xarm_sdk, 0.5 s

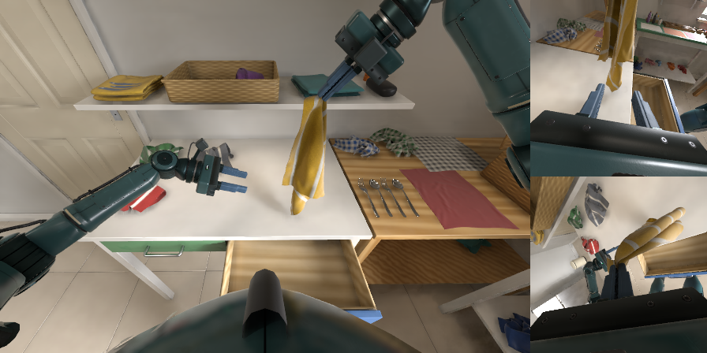R 517 -126 1269, 19 54 -82, -19 -80 -57, 2. L 507 66 1019, 8 -92 -37, -100 -6 -6, 47. Base. Head 0 43. Camera 112 0 1407, 73 0 -68, 0 -100 0
right.set_servo_cartesian([516.8, -125.5, 1268.7, -145.2, -2.8, -15.5])
right.set_gripper_position(18)
left.set_servo_cartesian([506.5, 66.1, 1018.7, -170.4, -67.8, -95.6])
left.set_gripper_position(364)
base.move(0.0, 0.0, 0.0)
head.move(0.0, 43.0)

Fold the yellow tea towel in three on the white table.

right.set_servo_cartesian([516.6, -125.8, 1268.6, -145.1, -2.8, -15.5])
right.set_gripper_position(32)
left.set_servo_cartesian([522.2, 18.9, 1017.3, -176.3, -70.3, -92.1])
left.set_gripper_position(333)
base.move(0.2, 0.0, 0.0)
head.move(0.1, 42.8)
